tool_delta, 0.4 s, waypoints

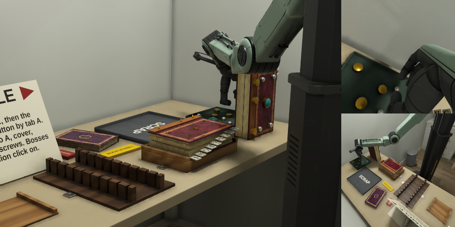R 229 483 1945, -1 100 0, 77 1 63, 15, tips 22 32 129, 23 81 130, 8 52 90, -13 49 80. Base. Camera 535, 0 26 97, 100 -1 0

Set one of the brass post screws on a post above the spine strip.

R515499549499500498501i500500500m500500500r500500500 B500500500
